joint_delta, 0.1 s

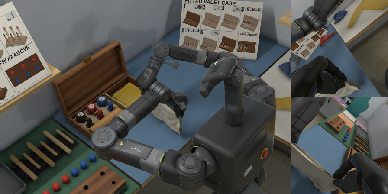R joints 80 33 -61 83 100 -82 -43, 524 -95 132, -1 0 -100, 0 100 0, 0, tips 15 36 125, 24 47 125, 7 48 126, -10 43 56, -22 42 51. L joints 93 19 -83 113 87 -60 4, 344 -92 132, 0 1 -100, 0 100 1, 0, tips 14 -39 125, 26 -47 125, 6 -50 126, -10 -43 56, -22 -42 51. Torso joints 231. Base. Camera -484 926 1496, 51 -51 -69, -73 -68 -5

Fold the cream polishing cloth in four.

R500500500500500500500501t504532485i495487494m497485491r500500500l500500500 L500500500500500500500501t504468485i492512494m498516490r499500500l500500500 B500500500
